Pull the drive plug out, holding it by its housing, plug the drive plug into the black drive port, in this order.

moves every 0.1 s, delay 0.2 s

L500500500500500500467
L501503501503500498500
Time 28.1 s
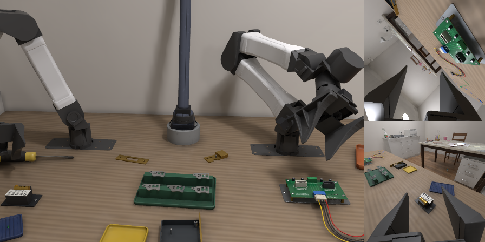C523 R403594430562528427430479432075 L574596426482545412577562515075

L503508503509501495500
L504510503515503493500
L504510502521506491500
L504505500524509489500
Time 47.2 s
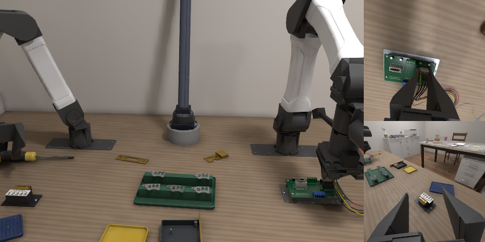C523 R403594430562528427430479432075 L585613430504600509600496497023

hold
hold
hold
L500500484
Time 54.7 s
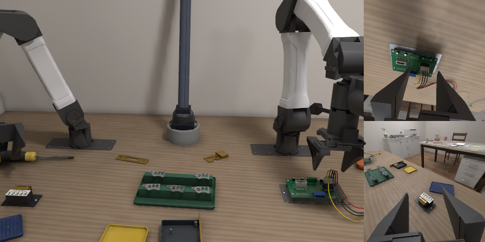C523 R403594430562528427430479432075 L584607430498599485600502497060

L498475505478503503500
L497480509479503503500
L498483511479502502500
L498483511479502501500
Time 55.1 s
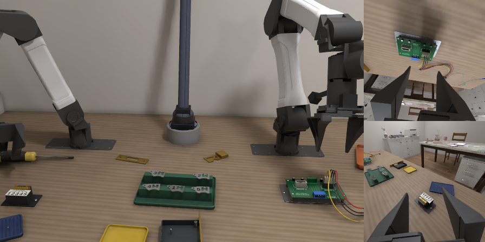C523 R403594430562528427430479432075 L584597431498593463600501497060

L499487508482501501500
L500491506486501501500
hold
hold
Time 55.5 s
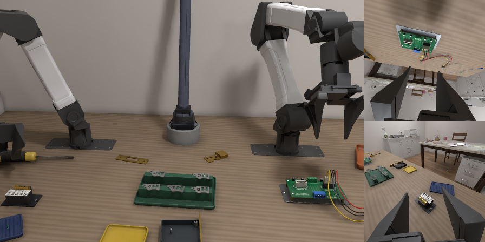C523 R403594430562528427430479432075 L584591434499583445600500498060

hold
hold
hold
hold
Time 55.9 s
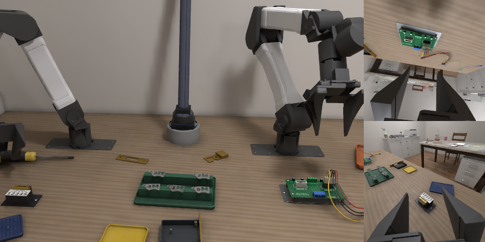C523 R403594430562528427430479432075 L584590435498581441600501498060

hold
hold
hold
hold
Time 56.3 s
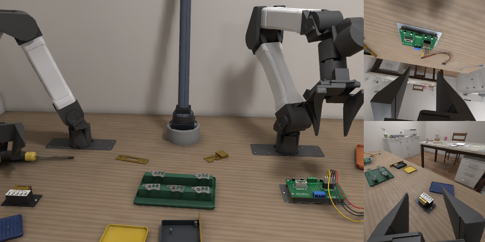C523 R403594430562528427430479432075 L584590435498581441600501498060

hold
hold
hold
hold
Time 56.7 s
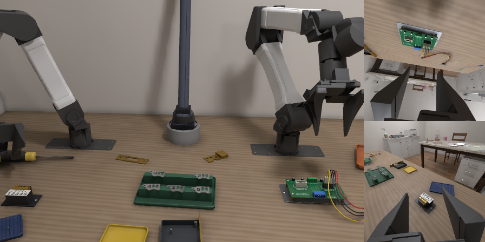C523 R403594430562528427430479432075 L584590435498581441600501498060

done
